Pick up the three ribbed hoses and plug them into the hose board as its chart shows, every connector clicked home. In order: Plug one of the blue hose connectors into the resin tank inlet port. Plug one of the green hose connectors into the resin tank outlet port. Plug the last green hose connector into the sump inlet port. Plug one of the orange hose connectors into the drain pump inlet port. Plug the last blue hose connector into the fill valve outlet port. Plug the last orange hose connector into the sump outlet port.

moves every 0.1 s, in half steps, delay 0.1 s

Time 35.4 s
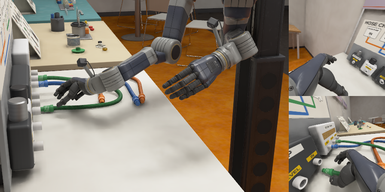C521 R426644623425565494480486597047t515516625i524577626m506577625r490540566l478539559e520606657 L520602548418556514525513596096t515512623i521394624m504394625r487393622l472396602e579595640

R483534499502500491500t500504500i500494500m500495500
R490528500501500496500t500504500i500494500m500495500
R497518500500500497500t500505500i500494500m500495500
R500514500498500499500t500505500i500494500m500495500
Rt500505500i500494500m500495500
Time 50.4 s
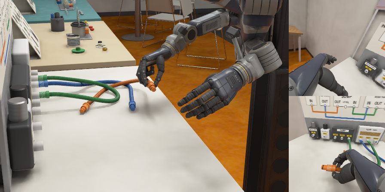C521 R509626614492581442401486494017t513531625i525564627m506562625r490542556l478542551e600583692 L530602508418556514525513596096t515512623i521394624m504394625r487393622l472396602e590595596

L500504500 B500558500
B500553500
B501545500
B501536500
B500525500
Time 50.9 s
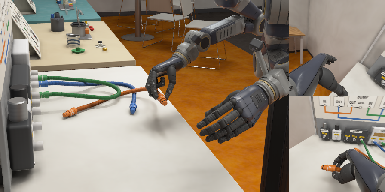C521 R516626585492582443401486494017t513531625i525564627m506562625r490542556l478542551e606583665 L537602478418555514526513596096t515512623i521394624m504394625r487393622l472396602e596595569

B500514500
hold
hold
hold
hold
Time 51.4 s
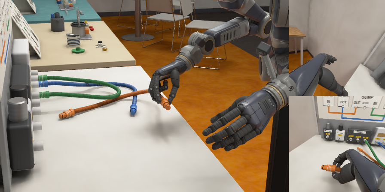C521 R517626580492581442401486494017t513531625i525564627m506562625r490542556l478542551e607583661 L537602474418556514526513596096t515512623i521394624m504394625r487393622l472396602e596595566

hold
hold
hold
hold
R495502493501506498500 L500502500
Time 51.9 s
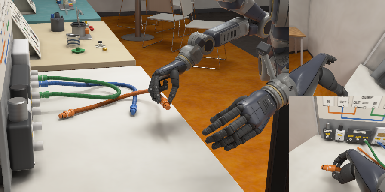C521 R517626580492581442401486494017t513531625i525564627m506562625r490542556l478542551e607583661 L538602474418556514525513596096t515512623i521394624m504394625r487393622l472396602e596595566

R487500484501514496500
R474498469499524494500
R462500457499532492500t504524492i497484495m500491496
R452500452500540487500
R445498447500546487500t505528490i497482494m499489496
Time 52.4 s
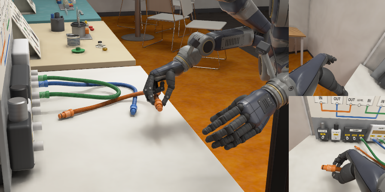C521 R510626573485582445401492515017t513531625i525563627m507562625r490542556l478542551e609600635 L538602474418556514525513596096t515512623i521394624m504394625r487393622l472396602e596595566

R442498444499550489500t505532487i496480493m499487494
R443498443497548488500t506536484i496478491m499485493e370574446
R448500446496544489500t507539481i495476490m499483492e344562466
R450502450495542491500t508542478i495474489m499482491
R450506453495542491500
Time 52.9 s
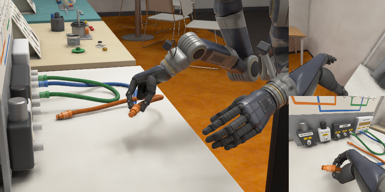C521 R494624558471583452418504557016t513531624i523563626m506561625r490542556l478542551e572618619 L537602474418556514525513596096t515512623i521394624m504394625r487393622l472396602e596595566

R449504452495544491500m498482491
R447502448495546491500t507543478e345476441
R443504443492546491500e380464423
R444508438489546491500m500480490
R442514441488548493500
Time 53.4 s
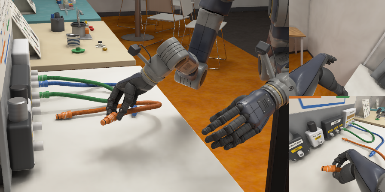C521 R478625543459583463451514586015t511531624i526561626m505561625r490542556l478542551e533611603 L537602474418556514525513596096t515512623i521394624m504394625r487393622l472396602e596595566

R442524441489544494500
R441532443491540495500
R442534451491536495500
R446530462492526497500
R451526474494516498500
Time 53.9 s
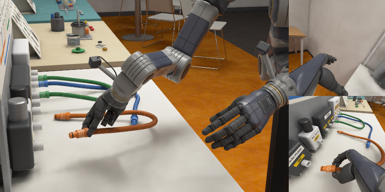C521 R461632528450583474488524596015t512531625i527561626m510561625r490542556l478542551e522596581 L537602474418556514525513596096t515512623i521394624m504394625r487393622l472396602e596595566

R457520487497508500500
R467514494
R477510497
R488508499498500499500t508542479i493476490m495481490r500501500
Rt506535485i494480493m495484493
